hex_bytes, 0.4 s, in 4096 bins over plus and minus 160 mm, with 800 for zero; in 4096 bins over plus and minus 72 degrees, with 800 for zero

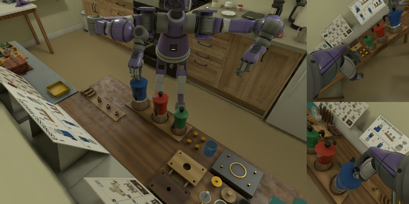R -82 601 819, 3 100 -5, -36 -4 -93, 16, tips 15 31 124, 24 62 125, 6 61 125, -10 42 57. L 440 527 759, 0 100 0, 71 0 70, 34, tips 15 -22 124, 24 -71 125, 6 -72 126, -10 -40 66. Base. Camera 832, 0 70 72, 100 0 0

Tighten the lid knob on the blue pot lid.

7FE8068027CC7D9CDAFDE800800800800800800800800800800800800800800800800800800A39800800800800800800800800800800800800800800800
